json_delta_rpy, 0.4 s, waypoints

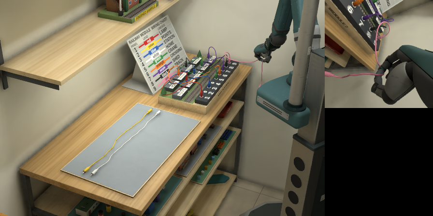R 459 -167 961, 8 -46 -89, 98 18 0, 0, tips 17 42 107, 20 51 108, 6 43 68. Base. Camera -1200 1541 2102, 71 -47 -52, -55 -84 0

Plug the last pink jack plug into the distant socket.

{"arm": {"position": {"x": 6.6, "y": 9.4, "z": -159.4}, "rotation": {"roll": -2.4, "pitch": -0.3, "yaw": 3.8}, "thumb": {"thumb_x": 0.8, "thumb_y": 3.5, "thumb_z": -1.9}, "index": {"index_x": 0.4, "index_y": -2.9, "index_z": -1.6}, "middle": {"middle_x": -0.1, "middle_y": 0.0, "middle_z": 0.7}}}
